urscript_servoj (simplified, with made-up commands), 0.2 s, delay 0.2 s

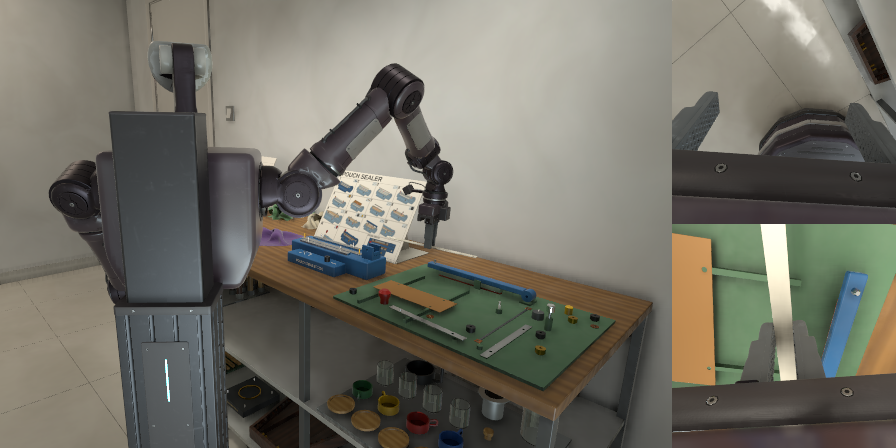R joints -2 138 -39 98 -40 44 50, 333 -598 887, 3 3 -100, 79 -61 0, 15. L joints 23 -5 7 77 -37 -103 32, 554 186 649, 0 0 -100, 0 -100 0, 110. Torso joints 578. Base. Camera -885 -244 1237, 97 -7 -23, -6 -100 2
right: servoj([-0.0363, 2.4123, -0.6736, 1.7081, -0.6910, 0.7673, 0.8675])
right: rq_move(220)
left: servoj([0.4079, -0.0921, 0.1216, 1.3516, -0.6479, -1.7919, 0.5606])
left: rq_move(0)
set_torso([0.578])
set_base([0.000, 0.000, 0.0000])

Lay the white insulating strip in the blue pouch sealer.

right: servoj([-0.0773, 2.3252, -0.3241, 1.7609, -0.9606, 0.6735, 1.0157])
right: rq_move(233)
left: servoj([0.4080, -0.0912, 0.1210, 1.3498, -0.6477, -1.7897, 0.5609])
set_base([0.000, 0.000, -0.0005])
